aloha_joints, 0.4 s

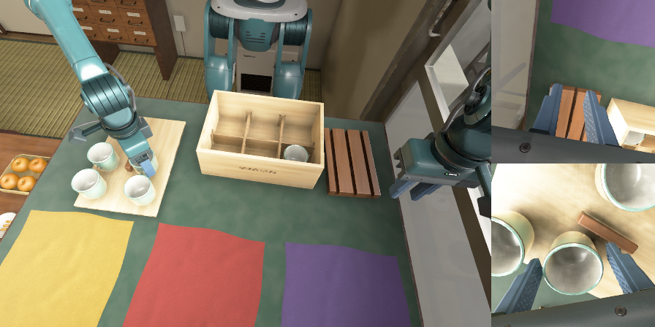R joints 75 35 -100 75 -98 69 -91, 522 -222 800, 0 -1 -100, -73 -69 1, 74. L joints 86 38 -96 57 -88 81 -161, 593 324 923, 0 0 -100, 0 -100 0, 26. Torso joints 420. Base. Camera 828 56 1342, -52 -5 -85, -12 99 2
[1.503, 0.663, -1.674, 1.002, -1.539, 1.415, -2.805, 0.24, 1.301, 0.618, -1.751, 1.314, -1.717, 1.200, -1.584, 0.67, 0.420, 0.000, 0.000, 0.000]

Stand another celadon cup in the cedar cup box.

[1.502, 0.663, -1.673, 1.002, -1.539, 1.416, -2.805, 0.24, 1.301, 0.618, -1.751, 1.316, -1.718, 1.199, -1.583, 0.33, 0.420, 0.000, 0.000, 0.000]
